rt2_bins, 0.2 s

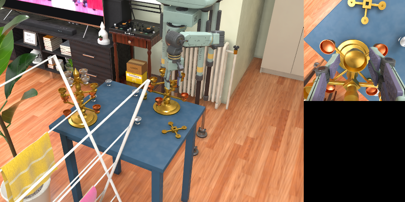R 713 201 206, 1 0 -100, 77 -64 0, 54. Base. Camera 2012 763 1044, -73 -39 -56, -47 88 0

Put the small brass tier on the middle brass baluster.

0 128 128 134 128 128 128 141 128 128 128
